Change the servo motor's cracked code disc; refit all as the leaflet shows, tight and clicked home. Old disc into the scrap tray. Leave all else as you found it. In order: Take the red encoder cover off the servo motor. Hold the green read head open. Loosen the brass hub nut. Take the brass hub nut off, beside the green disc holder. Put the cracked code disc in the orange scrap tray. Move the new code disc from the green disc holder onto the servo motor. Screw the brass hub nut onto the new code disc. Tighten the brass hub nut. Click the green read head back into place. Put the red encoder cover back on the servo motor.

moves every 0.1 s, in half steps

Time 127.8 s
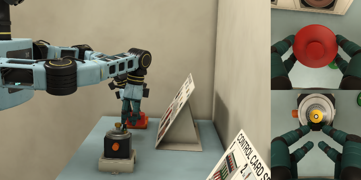C511 R490583551486599501509500600021t519482630i519519630m481514631r481485631e440537499 L494595619531595498496500400068t520541630i519457631m481458631r481540631e428538679

R480444456502472488500t500498501m500506500r500495500 L482364436501518502500e539462473
R466464423502452480500m500503500 L475392402502526504500e555466454
R455476395500434474500 L468422375502532504500e565472441
R444486374498420468500i500501500r500499500 L464454355502538504500
R438488363493412466500 L463476346501540502500
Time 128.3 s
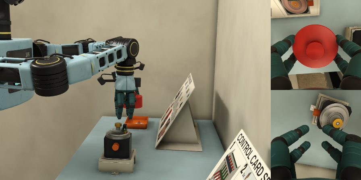C511 R484575537500600500476500597023t519480631i519519631m481520631r481480631e435535479 L490574600529596494479500402068t520541630i519457631m481458631r481540631e438532670

R431490357488408466500 L461492345501542502500
R428492356482406466500 L461496345500542500500
R428496356476408469500 L461498345498542501500
R431498364475412469500 L461498347497542499500
R441498386475428476500 L466500363497538499500
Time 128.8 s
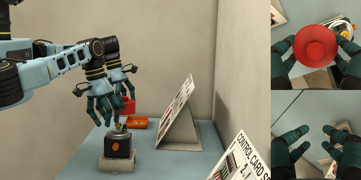C511 R473573511523597498430519568024t519480631i519520631m481520631r481480631e412535450 L484573572525596488455500411068t520541630i519457631m481458631r481540631e451531650

R454498415479446480500 L471504387497532499500
R471500451485468489500 L480516424497522499500
R486500477 L489528457
L495526483497506499500
hold
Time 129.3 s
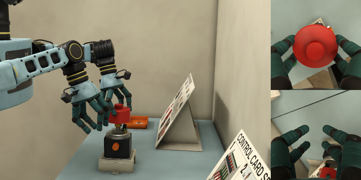C511 R467573497535593496415534542024t519480631i519520631m481520631r481480631e398535442 L479576553523596483439500420068t520541630i519457631m481458631r481540631e455533638

hold
R496498502 Li501559474m501558474r501445475
Li501559474m501558474r501445475
Li501559475m501558475r501445475
Li501559475m501557475r501445475
Li501559475m501558475r501445475
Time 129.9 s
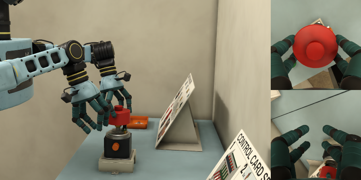C511 R467573496535594496415534541024t519480631i519520631m481520631r481480631e398535442 L479577552523596482439500421068t520541630i519457631m481458631r481540631e455533638

R500498506 L499500507i501559474m501558474r501445475
Li501559474m501558474r501445475
L499500507i501559474m501557474r501445475
Li501559475m501557475r501445475
Li502559475m502557475r502445475
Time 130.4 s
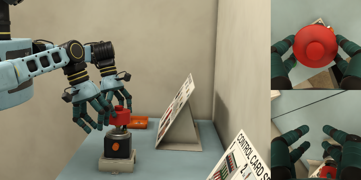C511 R467573497535594496415534541024t519480631i519520631m481520631r481480631e398535443 L479578553523596482439500421068t520541630i519457631m481458631r481540631e455533638

Li502559475m502557475r502445475
Li502559474m502558474r502445475
Rt500492500i500508500m500508500r500492500 L496502502i502559474m502558474r502445475
Rt500480500i500519500m500520500r500480500 L494514502i502559474m502557474r502445475
Rt500478500i500522500m500522500r500478500 L492528501i502559475m502557475r502445475
Ri500517500 L494540500i502559475m502557475r502445475
L494540500i502559474m502557474r502445475
